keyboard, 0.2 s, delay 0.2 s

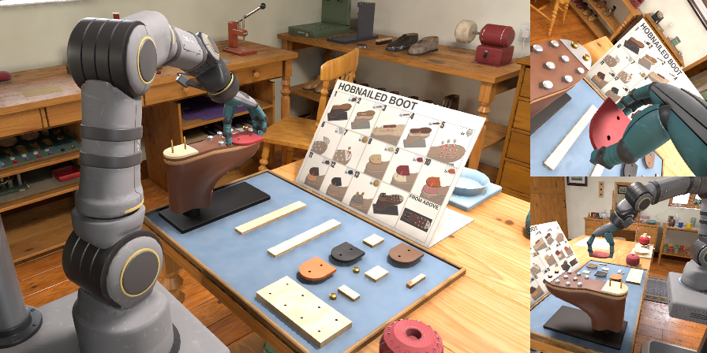R -49 378 982, 1 100 0, 77 0 64, 61, tips 13 3 105, 18 77 105, 3 77 105. Base. Camera 609, 0 43 90, 100 1 0

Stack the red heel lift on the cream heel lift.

> a43 f2 w11 x15
